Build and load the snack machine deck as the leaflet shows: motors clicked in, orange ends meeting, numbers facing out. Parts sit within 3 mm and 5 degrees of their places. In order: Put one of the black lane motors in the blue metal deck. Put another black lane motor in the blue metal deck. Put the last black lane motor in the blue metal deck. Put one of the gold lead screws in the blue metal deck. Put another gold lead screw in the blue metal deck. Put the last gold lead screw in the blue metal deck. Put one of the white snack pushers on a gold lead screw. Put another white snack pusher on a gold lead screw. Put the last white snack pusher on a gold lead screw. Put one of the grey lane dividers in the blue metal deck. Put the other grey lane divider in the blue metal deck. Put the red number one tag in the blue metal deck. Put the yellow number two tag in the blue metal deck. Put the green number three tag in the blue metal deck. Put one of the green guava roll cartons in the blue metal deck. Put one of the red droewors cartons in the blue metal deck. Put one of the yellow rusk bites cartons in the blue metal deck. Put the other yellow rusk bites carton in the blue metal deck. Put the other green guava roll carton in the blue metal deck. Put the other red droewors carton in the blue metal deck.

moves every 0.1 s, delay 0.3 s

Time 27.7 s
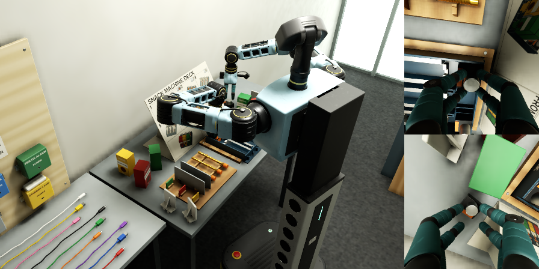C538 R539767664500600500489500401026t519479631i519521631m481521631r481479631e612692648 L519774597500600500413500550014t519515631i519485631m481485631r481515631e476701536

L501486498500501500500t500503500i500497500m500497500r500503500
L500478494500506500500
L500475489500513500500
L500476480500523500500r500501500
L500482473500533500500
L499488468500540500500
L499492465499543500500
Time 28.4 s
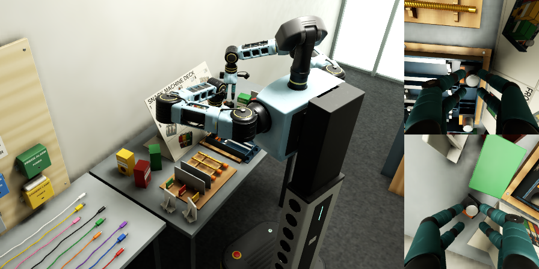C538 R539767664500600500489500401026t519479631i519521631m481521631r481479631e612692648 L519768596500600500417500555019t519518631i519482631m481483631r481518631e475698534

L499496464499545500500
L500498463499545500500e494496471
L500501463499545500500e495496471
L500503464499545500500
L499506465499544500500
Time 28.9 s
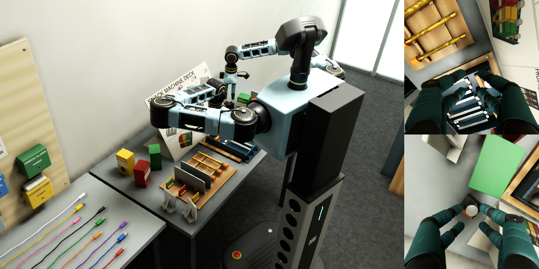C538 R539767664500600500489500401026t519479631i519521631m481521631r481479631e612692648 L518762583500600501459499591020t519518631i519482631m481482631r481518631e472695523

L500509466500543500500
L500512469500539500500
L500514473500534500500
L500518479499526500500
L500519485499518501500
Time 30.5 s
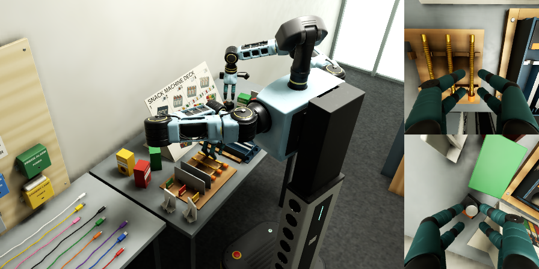C538 R539768664500600500489500401026t519479631i519521631m481521631r481479631e611692648 L518772559500600500559500581020t519518631i519482631m481482631r481518631e470698502

R501513500t500505500i500495500m500496500r500505500
R501511499
R501509499t500505500i500495500m500496500
R501505499t500505500i500495500m500496500r500505500
Rt500505500i500495500m500496500r500505500
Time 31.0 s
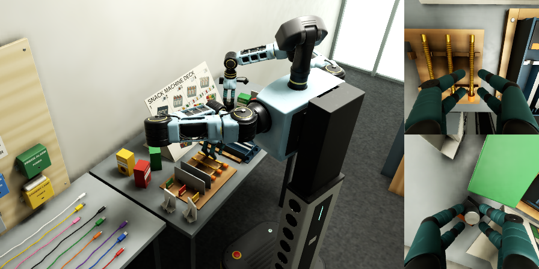C538 R539775664500600500490500401022t519481631i519519631m481520631r481481631e610696647 L517772559500600500559500581020t519518631i519482631m481482631r481518631e470698502

Rt500505500i500495500m500496500
Rt500505500i500495500m500496500r500505500
Rt500505500i500495500m500496500r500505500
Rt500505500i500495500m500496500r500505500
Rt500505500i500499500m500496500r500505500
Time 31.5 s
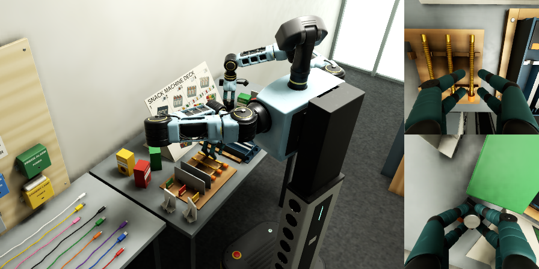C538 R539777664500600500490500401007t519489631i519512631m481514631r481488631e610697647 L517772559500600500559500581020t519518631i519482631m481482631r481518631e470698502

Rm500495500r500499500
Rm500495500r500499500
R501499499m500494499
R501491499t500504498i500494498m500495498r500506498
R501481500t500509495i500487494m500489494r500513494
R501468499t500513493i500480490m500483490r500520490
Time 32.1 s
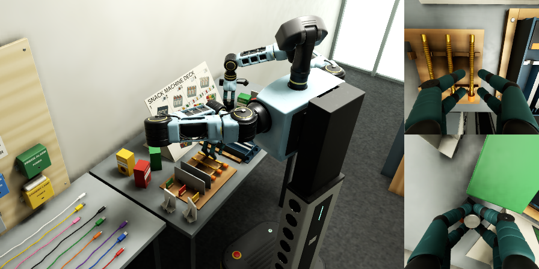C538 R539777664500600500490500401000t519494632i519510632m481510632r481490632e610697647 L517772559500600500559500581020t519518631i519482631m481482631r481518631e470698502

R501458499t499511495i500483492m500485493r500516493e503481501
R501447499i500483491m500485492r500515492e505476500
R500440498500502500500t499511495i500482491m500484492r500516492e504471498
R500440493500510500500t499512494i500481490m500483491r500517491 Le499498500
R499446487500521500500
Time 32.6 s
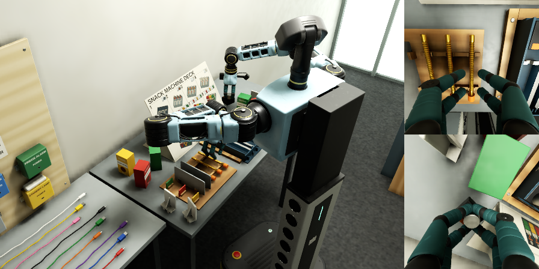C538 R539763664500600500490500401000t519496631i519508631m481507630r481495630e612691648 L518772559500600500559500581020t519518631i519482631m481482631r481518631e470698502

R498459480499532500500
R497472476499539501500
R497481473499543501500
R496486473499544501500
R497490472499544501500e498489496
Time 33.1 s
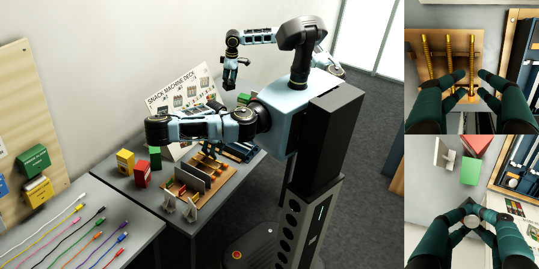C538 R538744659499600500464500407000t519496631i519507631m481506630r481495630e614681647 L518772559500600500559500581020t519518631i519482631m481482631r481518631e470698502

R496492472500544502500e498489496
R497494472500544502500e497487495
R497495472500544502500
R497497472500544501500
R496498472500544501500
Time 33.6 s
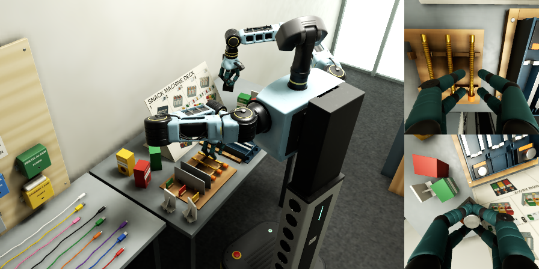C538 R536739648497600501415498447000t519496631i519507631m481506630r481495630e614676646 L517772559500600500559500581020t519518631i519482631m481482631r481518631e470698502

R496499472500544501500
R496499473501544502500e489489492
R497501473501544502500e488488491
R497502473501544501500e486488490
R497503472501544501500e484490489
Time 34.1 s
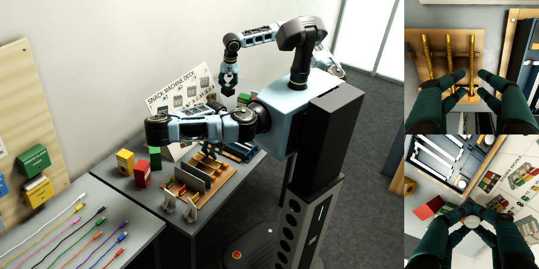C538 R534738636497600504401497510000t519496631i519507631m481506630r481495630e611672643 L517772559500600500559500581020t519518631i519482631m481482631r481518631e470698502

R497504472501544501500e483491488
R496507472501544501500e482492487
R496509473501543501500e481493487 L501499499
R496512473501544500500e479495486
R497516473501543500500e478498486
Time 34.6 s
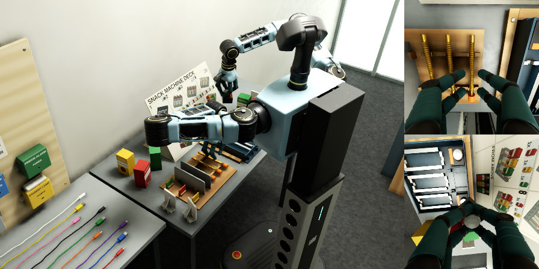C538 R532739624500600507428495569000t519496631i519507631m481506630r481495630e605667639 L517772559500600500559500581020t519518631i519482631m481482631r481518631e470698502

R497526476501538500500e478504488
R498537481501530500500e478510491
R499544488500519501500e480516495
R501544495
R502539498
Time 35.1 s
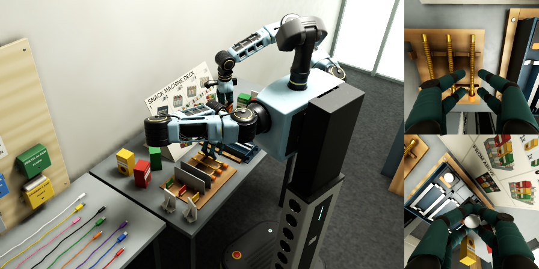C538 R530747613505600508481493598000t519496631i519507631m481506630r481495630e596665633 L517772559500600500559500581020t519518631i519482631m481482631r481518631e470698502

R502531500
R502520500
hold
R501502500500500500500
hold
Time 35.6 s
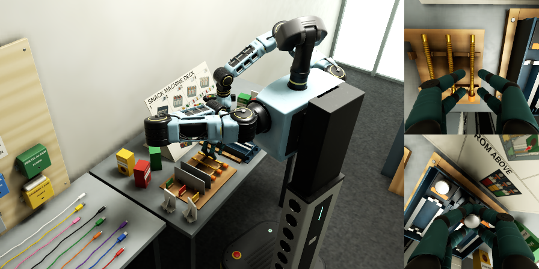C538 R530764611505600507493493600000t519496631i519507631m481506630r481495630e590672632 L517772559500600500559500581020t519518631i519482631m481482631r481518631e470698502

hold
hold
R502499499500497500500
R502499499500493500500
R501499499499491500500
R501500500499491499500
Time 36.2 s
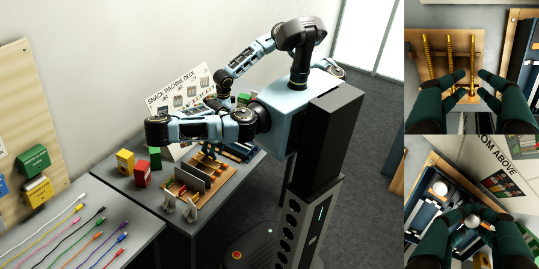C538 R529766611505600507493493600000t519496631i519507631m481506630r481495630e589674632 L517772559500600500559500581020t519518631i519482631m481482631r481518631e470698502

R501506500499494499500
R501513500
R501514500
R501511500
R500507500
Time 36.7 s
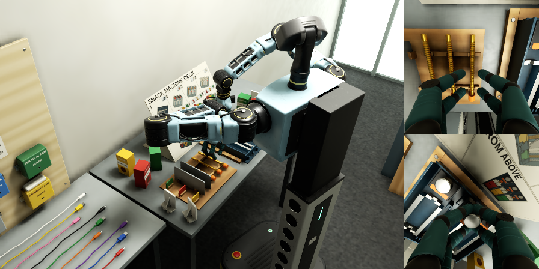C538 R529766611506600507483494598000t519496631i519507631m481506630r481495630e589675632 L517772559500600500559500581020t519518631i519482631m481482631r481518631e470698502

R500505500e497501498
R500504499
R500502499500500501500
R501503500498500502500
R502505501496500504500
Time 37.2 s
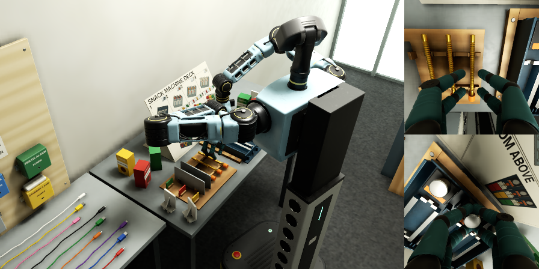C538 R529771611506600506482495598000t519496631i519507631m481506630r481495630e587678632 L517772559500600500559500581020t519518631i519482631m481482631r481518631e470698502

R504506503494500505500
R504507503495500504500
R503504502496500503500
hold
hold
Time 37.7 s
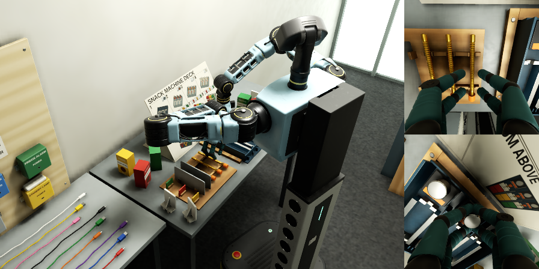C538 R529773611502600503482498598000t519496631i519507631m481506630r481495630e589679634 L517772559500600500559500581020t519518631i519482631m481482631r481518631e470698502

hold
R501504500500499500500
R502507500499498501500
R502509500
R502511500
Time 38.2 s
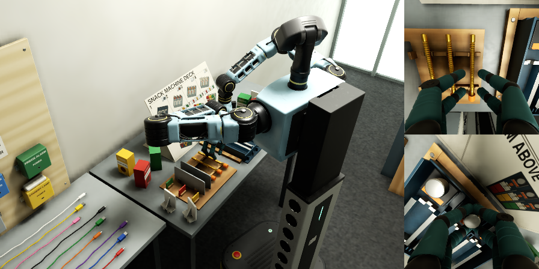C538 R530774612500600499482501598000t519496631i519507631m481506630r481495630e591680636 L517772559500600500559500581020t519518631i519482631m481482631r481518631e470698502

hold
hold
R501507500
R501504500
R501500500
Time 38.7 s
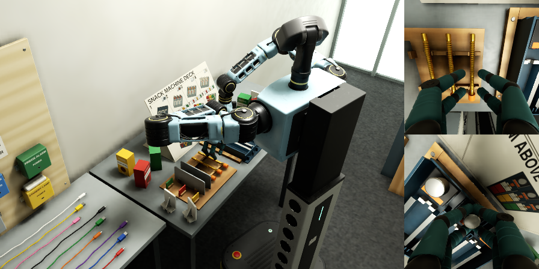C538 R530775612499600499480501598000t519496630i519507631m481506630r481495630e591680636 L518772558500600500559500581020t519518631i519482631m481482631r481518631e470698502

R501497500
R501496500
hold
hold
hold
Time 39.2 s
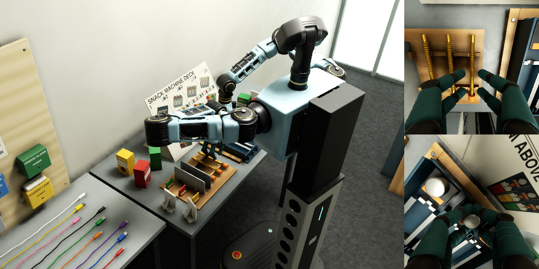C538 R530775612499600498480501598000t519496630i519507631m481506630r481495630e591680636 L517772559500600500559500581020t519518631i519482631m481482631r481518631e470698502

Rt500506496i500487493m500489494r500511494
Rt500497499i500499498m500500499r500499499
Rt499490501i500507501m500508501r500491501
Rt499490501i500508501m500509501r500491501
Rt499490501i500508501m500510501r500491501
Rt500495500i500504500m500505500
Rt500499500m500501500r500498500 L501500500
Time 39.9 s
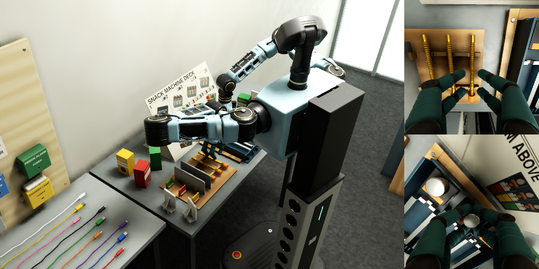C538 R530774612499600498480501598004t519490631i519510631m481510630r481490631e592680636 L517772559500600500559500581020t519518631i519482631m481482631r481518631e470698502

Rt500501500r500501500
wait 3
R501493500
R502486500t500496500i500504500m500504500r500496500
R503477502500497500500e508487501
R506471505500493500500t500497500i500503500e513484503
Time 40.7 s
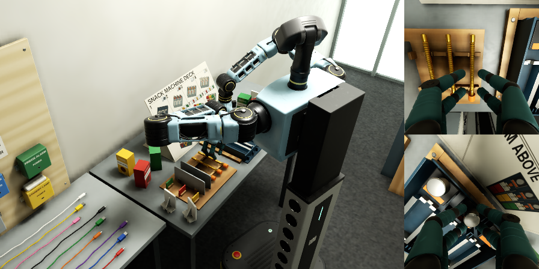C538 R530774612499600498480501598015t518485631i519515631m481515631r481485631e592680636 L517772559500600500559500581020t519518631i519482631m481482631r481518631e470698502

R512468514500483500500e521486508
R519469524500474500500e529490513
R525474531500465500500e535492515
R528479536500460499500
R529483538501457499500
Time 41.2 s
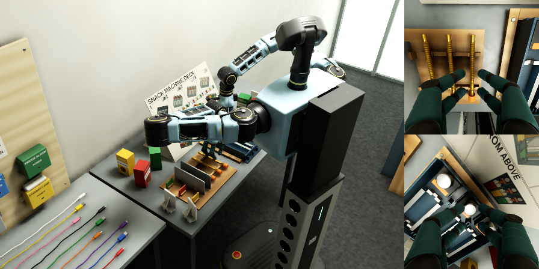C538 R532763615499600498468501595022t518481631i519519631m481519631r481481631e599674639 L517772559500600500559500581020t519518631i519482631m481482631r481518631e470698502

R530486538501457499500
R530489538501457499500
R530492537501456499500e535505509
R530494538501456499500e533506507
R530496538501456499500e533507506
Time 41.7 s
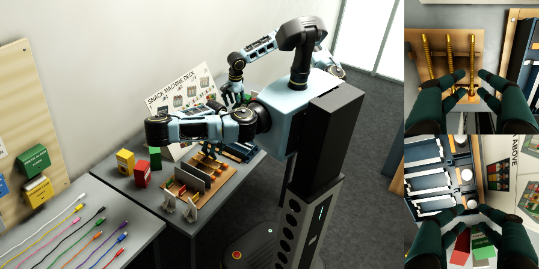C538 R542755629499600499425500566022t518481631i519519631m481519631r481481631e613673644 L517772559500600500559500581020t519518631i519482631m481482631r481518631e470698502

R529497538500457499500e531508505
R529498538501457500500e529508503
R529499537501457500500
R529501537501457500500
R529502536501458499500
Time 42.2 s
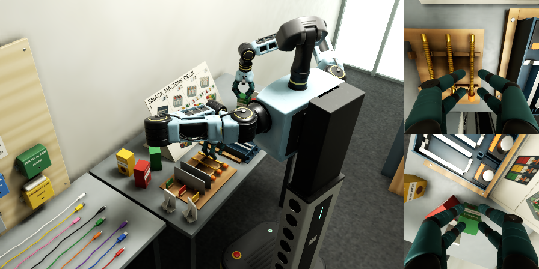C538 R555753645500600499400500507022t518481631i519519631m481519631r481481631e628676647 L518772559500600500559500581020t519518631i519482631m481482631r481518631e470698502

R528505535501459499500
R525506531501463499500e516509500
R521508527501468500500e513505499
R517511521500475500500
R513513515500482500500
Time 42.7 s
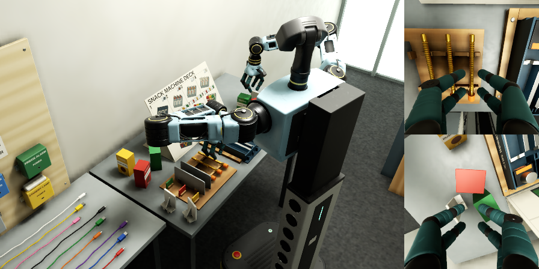C538 R568754662500600500419500441022t518481631i519519631m481519631r481481631e642681648 L518772559500600500559500581020t519518631i519482631m481482631r481518631e470698502

R508510508500489500500
R504505503501495500500
hold
hold
hold
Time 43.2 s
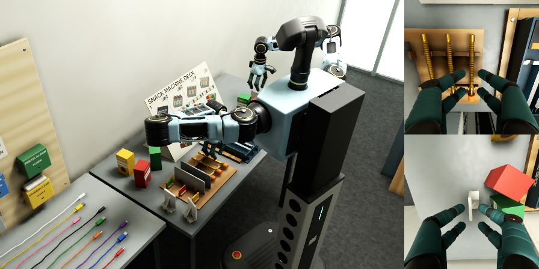C538 R574758670500600499440499420022t518481631i519519631m481519631r481481631e644683648 L518772559500600500559500581020t519518631i519482631m481482631r481518631e470698502

hold
hold
R499499499
R499499498
hold
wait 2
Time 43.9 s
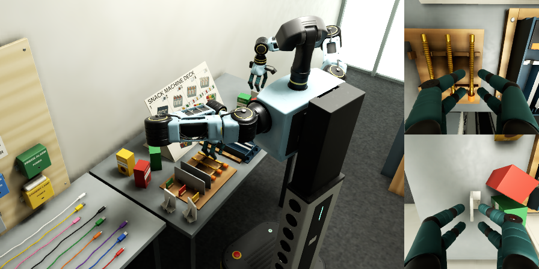C538 R574758670500600500441500419022t518481631i519519631m481519631r481481631e644683648 L518772559500600500559500581020t519518631i519482631m481482631r481518631e470698502

L500507499
L500514499
L500517499
L501515499
L501513499
L501513499t500495500i500505500m500504500r500495500
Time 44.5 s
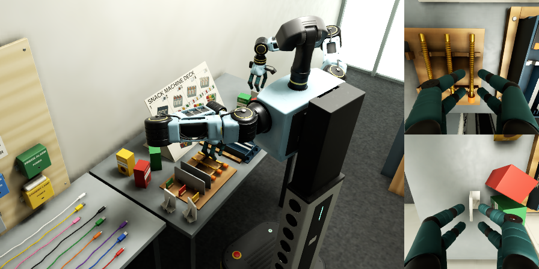C538 R573758670500600500441500419022t518481631i519519631m481519631r481481631e644683648 L518774559500600500559500581020t519518631i519482631m481482631r481518631e470699503

L500511499
L500508499t500495500m500504500r500495500
L500505500t500495500i500505500m500504500r500495500
L501502499t500495500i500505500m500504500r500495500
Lt500495500i500505500m500504500r500495500
